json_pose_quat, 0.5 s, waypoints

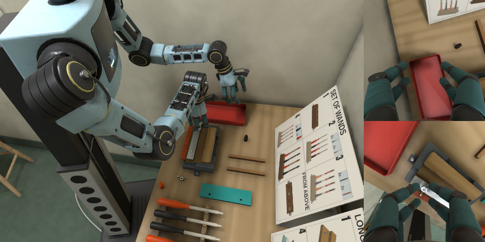R 349 76 88, 0 0 -100, 31 -95 0, 15, tips 18 -16 131, 19 16 131, -19 16 131, -19 -16 131. L 536 173 132, 39 -13 -91, -54 -83 -11, 62, tips 19 39 131, 19 -39 131, -19 -39 131, -19 40 131. Base. Camera 276 -602 837, 1 69 -73, 99 -10 -7
{"right": {"position": [0.349, 0.076, 0.088], "rotation": [0.001, -0.988, -0.155, 0.002], "gripper": 0.015, "thumb": [0.018, -0.016, 0.131], "index": [0.019, 0.016, 0.131], "middle": [-0.019, 0.016, 0.131], "ring": [-0.019, -0.016, 0.131]}, "left": {"position": [0.536, 0.173, 0.132], "rotation": [0.007, 0.934, -0.290, 0.209], "gripper": 0.062, "thumb": [0.019, 0.039, 0.131], "index": [0.019, -0.039, 0.131], "middle": [-0.019, -0.039, 0.131], "ring": [-0.019, 0.040, 0.131]}, "base": [0.000, 0.000, 0.000]}

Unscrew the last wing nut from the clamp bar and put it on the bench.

{"right": {"position": [0.348, 0.076, 0.069], "rotation": [-0.001, -0.984, 0.179, -0.002], "index": [0.019, 0.015, 0.131]}, "left": {"rotation": [0.006, 0.934, -0.290, 0.208], "gripper": 0.063, "thumb": [0.019, 0.040, 0.130], "ring": [-0.019, 0.040, 0.130]}}
